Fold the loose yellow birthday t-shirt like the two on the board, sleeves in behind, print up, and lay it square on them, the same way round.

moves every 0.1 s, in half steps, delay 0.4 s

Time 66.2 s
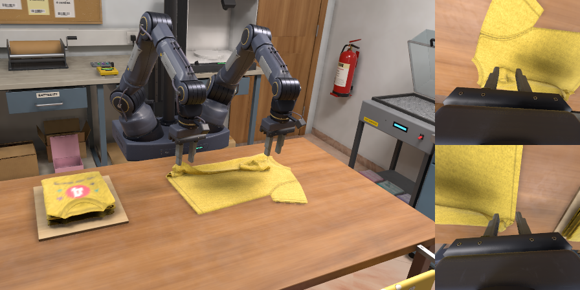C525 R482645530494600500423495437036e450550591 L555642550495600508414500448036e538559618

R490502517488474503500
R490504519487472501500
R490504519486472502500
R489504520486472502500 L498498501
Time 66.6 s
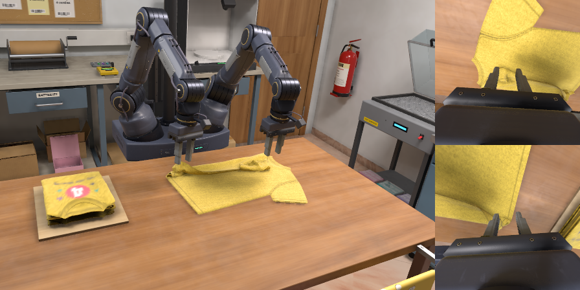C525 R481646534494599490434489425036e447547595 L555642550495600508414500448036e538559617

R491502521486470502500
R491504521486470502497
R491504521486470502500
R491504521486470502500
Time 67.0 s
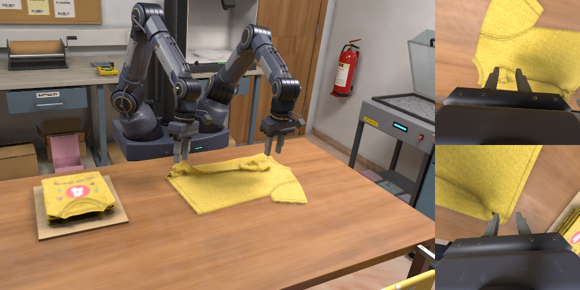C525 R479647537496598479451480415036e442544600 L555642550495600508414500449036e538559618

R489504522486470502500
R491504521486472502500
R491502521486472502500e489496526
R491502521488472503500
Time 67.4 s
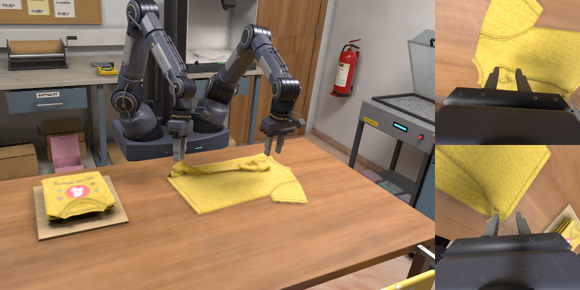C525 R477648541501595468471470409036e437542605 L555642550495600508414500449036e538559617

R491502521488472503500
R492504518486472502500
R493504520486472502500
R493502520487474501500
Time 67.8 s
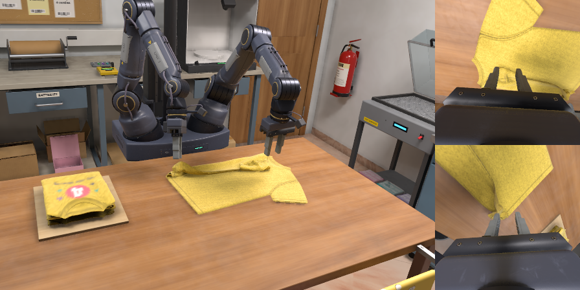C525 R475649545507591459492460409033e433540610 L555642550495600508414500449036e538559617

R493502520487476501500
R492502518487476501500
R494502518490478502500
R494502518490478502500
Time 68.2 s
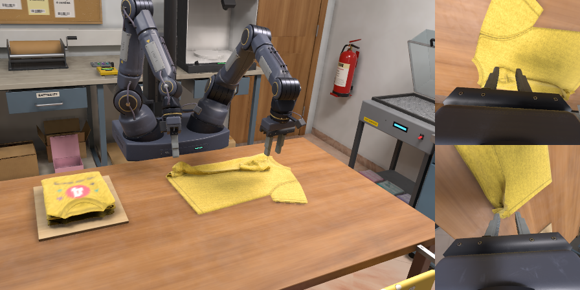C525 R474650549515587453512451414033e431540615 L555642550495600508414500449036e538559617

R493502516490480502500
R495502515492482501500
R496502512492484501500
R496502510494486500500
